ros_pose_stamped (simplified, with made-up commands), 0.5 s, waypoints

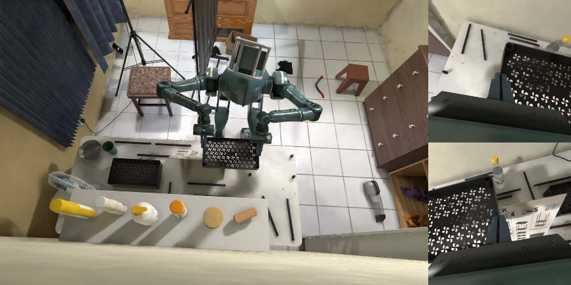R 497 -235 338, 64 0 -77, 1 -100 0, 2. L 525 73 336, 64 1 -77, 1 -100 0, 3. Base. Camera 1000 -172 1582, -39 0 -92, -5 100 2
right_pose: {position: {x: 0.4967, y: -0.2350, z: 0.3382}, orientation: {x: -0.941, y: -0.003, z: -0.338, w: 0.001}}
right_gripper: {position: 0.0024}
left_pose: {position: {x: 0.5246, y: 0.0732, z: 0.3356}, orientation: {x: -0.940, y: -0.002, z: -0.342, w: 0.003}}
left_gripper: {position: 0.0026}
base: {forward: 0.0000, left: 0.0000, turn_left: 0.000}

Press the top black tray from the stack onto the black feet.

right_pose: {position: {x: 0.4966, y: -0.2350, z: 0.3386}, orientation: {x: -0.941, y: -0.003, z: -0.339, w: -0.001}}
right_gripper: {position: 0.0000}
left_pose: {position: {x: 0.5246, y: 0.0745, z: 0.3357}, orientation: {x: -0.940, y: -0.002, z: -0.342, w: 0.004}}
left_gripper: {position: 0.0000}
base: {forward: -0.0309, left: 0.0734, turn_left: 0.001}
